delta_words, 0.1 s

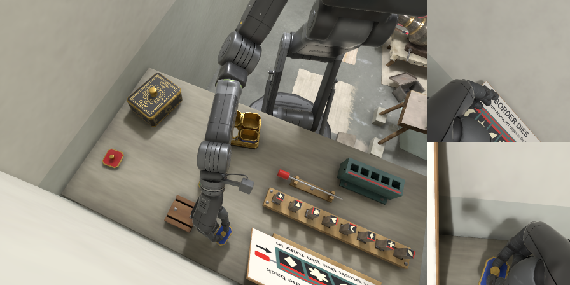R 43 728 62, 41 85 -32, -62 0 -79, 1, tips 15 36 124, 16 60 125, 7 44 68, -10 40 60, -21 40 54. L 623 476 143, -99 -1 -13, -13 4 99, 96, tips 15 12 123, 21 -106 124, 4 -106 125, -13 -107 122, -28 -104 102. Base. Camera 1580, 2 91 40, 100 -3 0

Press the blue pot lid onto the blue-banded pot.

R up 7 tipaway 0 close 1t501507498i500494498m500500499r500501499l500500499 L right 0 B500500500
